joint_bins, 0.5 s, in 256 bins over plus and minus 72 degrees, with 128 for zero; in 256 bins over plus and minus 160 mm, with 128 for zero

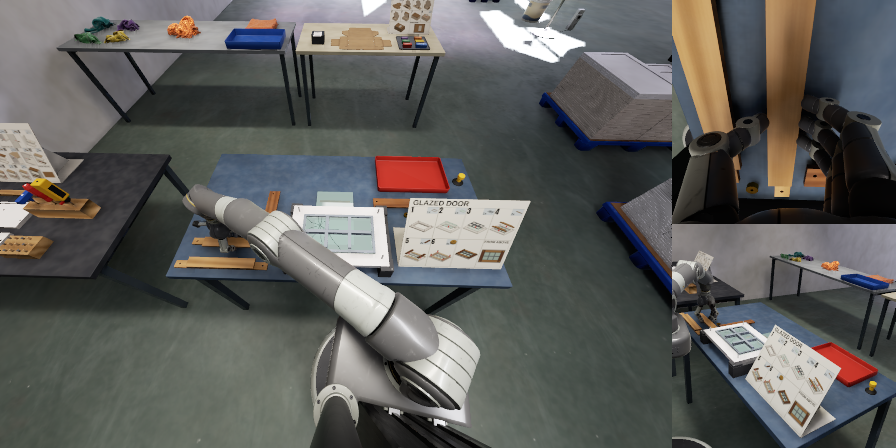R joints -64 80 4 34 -26 77 35, 380 691 830, 0 0 -100, 99 17 0, 38, tips 0 -32 175, 30 30 178, 0 30 178, -30 30 178. Torso joints 825. Base. Head 11 57. Camera 9 171 1681, 53 10 -84, 19 -98 0

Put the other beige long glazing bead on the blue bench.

128 129 128 127 128 128 128 40 128 122 131 128 132 129 128 131 130 128 131 129 128 128 128 128 128 128
